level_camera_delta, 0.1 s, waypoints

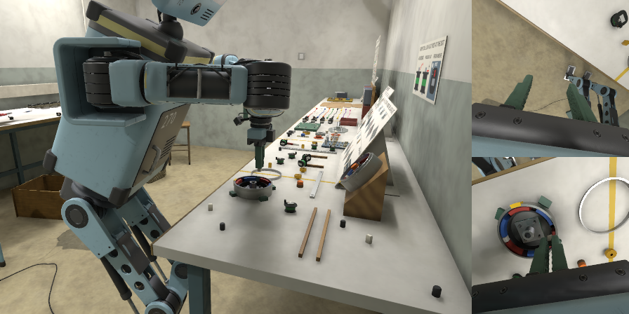R 78 304 963, 0 100 -1, 39 1 92, 7. L 44 216 1369, -1 100 0, -3 0 -100, 58. Base. Camera 385, 0 28 96, 100 0 0

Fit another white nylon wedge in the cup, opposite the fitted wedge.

R495515508501497501494 L500500500500501500500 B500500500
